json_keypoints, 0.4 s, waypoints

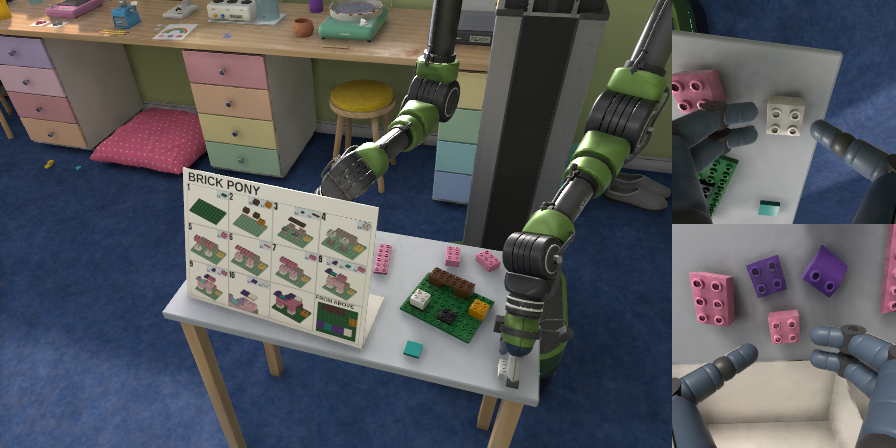R 449 -412 47, 1 0 -100, 4 100 0, 43, tips 0 -30 130, 12 29 131, -12 29 131. L 639 7 20, 0 0 -100, 100 2 0, 43, tips 0 31 129, 12 -29 130, -12 -29 131. Base. Camera 1244 -96 848, -72 -26 -65, -30 95 -5
{"right": {"points": [448.6, -412.0, 167.4, 448.1, -442.9, 47.3, 450.4, -380.4, 47.5], "thumb": [0.0, -30.4, 129.6], "index": [11.5, 29.2, 130.5], "middle": [-11.5, 29.2, 130.7]}, "left": {"points": [639.5, 6.8, 139.8, 670.8, 7.3, 19.7, 607.9, 6.1, 19.8], "thumb": [0.0, 30.7, 129.4], "index": [11.5, -29.2, 130.4], "middle": [-11.5, -29.5, 130.7]}, "base": [0.0, 0.0, 0.000]}

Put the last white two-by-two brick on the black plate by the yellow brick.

{"right": {"points": [448.5, -412.1, 167.3, 448.0, -443.0, 47.3, 450.3, -380.6, 47.4], "thumb": [0.0, -30.0, 129.9], "index": [11.5, 29.3, 130.5], "middle": [-11.5, 29.1, 130.5]}, "left": {"points": [639.5, 7.0, 125.6, 663.2, 7.1, 5.6, 616.1, 6.3, 5.6], "thumb": [0.0, 22.1, 129.3], "index": [11.5, -20.8, 130.3], "middle": [-11.5, -21.1, 130.7]}, "base": [0.1, 0.0, 0.000]}
